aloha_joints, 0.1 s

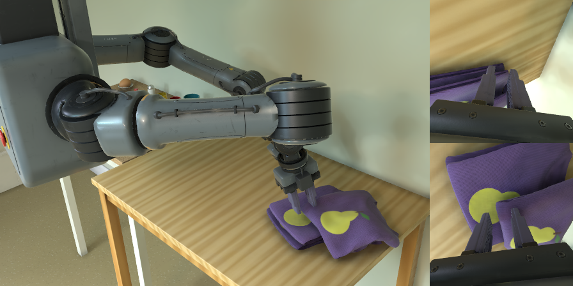R joints 101 47 -118 109 -65 -13 -108, 500 -269 81, 24 -5 -97, 95 -20 24, 32. L joints 85 -1 -107 65 -39 -11 52, 617 -149 74, 42 -41 -81, 86 -12 50, 22. Torso joints 528. Base. Camera -162 -980 777, 45 76 -47, 85 -53 -5
[1.487, -0.018, -1.870, 1.142, -0.689, -0.194, 0.904, 0.23, 1.763, 0.820, -2.064, 1.906, -1.126, -0.223, -1.885, 0.35, 0.528, 0.000, 0.000, 0.000]

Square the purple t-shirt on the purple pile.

[1.488, -0.018, -1.870, 1.143, -0.689, -0.194, 0.904, 0.23, 1.739, 0.810, -2.067, 1.883, -1.105, -0.225, -1.898, 0.35, 0.528, 0.000, 0.000, 0.000]
